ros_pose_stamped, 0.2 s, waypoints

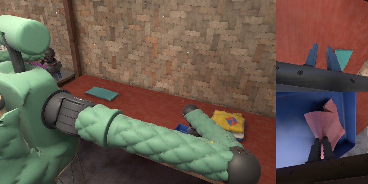R 546 -651 845, -7 -53 -85, -11 -84 53, 8. L 604 486 970, 21 -1 -98, 98 0 21, 22. Base. Camera -353 -722 1644, 77 42 -49, 48 -88 0
right_pose: {position: {x: 0.5463, y: -0.6514, z: 0.8452}, orientation: {x: 0.959, y: -0.064, z: -0.017, w: 0.276}}
right_gripper: {position: 0.0080}
left_pose: {position: {x: 0.6044, y: 0.4864, z: 0.9704}, orientation: {x: 0.704, y: 0.702, z: 0.072, w: 0.077}}
left_gripper: {position: 0.0220}
base: {forward: 0.0000, left: 0.0000, turn_left: 0.000}

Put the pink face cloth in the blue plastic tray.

right_pose: {position: {x: 0.5475, y: -0.6417, z: 0.8400}, orientation: {x: 0.953, y: -0.061, z: -0.017, w: 0.297}}
right_gripper: {position: 0.0050}
left_pose: {position: {x: 0.6045, y: 0.4865, z: 0.9703}, orientation: {x: 0.704, y: 0.702, z: 0.071, w: 0.078}}
